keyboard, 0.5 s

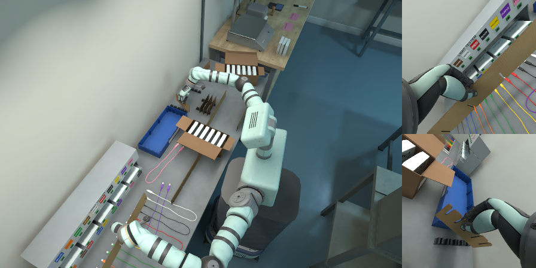R -71 1223 1126, -4 100 -3, -81 -5 -59, 0, tips 13 34 105, 20 45 105, 5 46 105. L -287 1105 282, 0 100 0, 91 0 -40, 0, tips 13 -33 104, 20 -45 106, 5 -44 106. Base. Camera 1348, 3 81 58, 100 -3 0

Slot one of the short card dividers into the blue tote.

R> a31 f2 s20 q19
